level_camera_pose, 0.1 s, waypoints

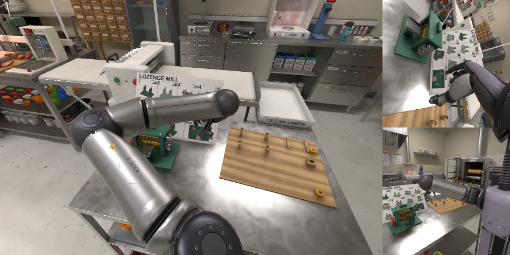R 43 407 467, 15 98 14, -61 -2 79, 45, tips 13 0 105, 13 78 106, 5 37 62, -8 34 55. Base. Head -78 40. Camera 602, 0 64 76, 100 0 0
R511602367515598514439498579045t500500500i500500500m500500500r500500500 B500500500 E500500

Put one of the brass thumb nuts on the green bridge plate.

R528604362516598509457499590045
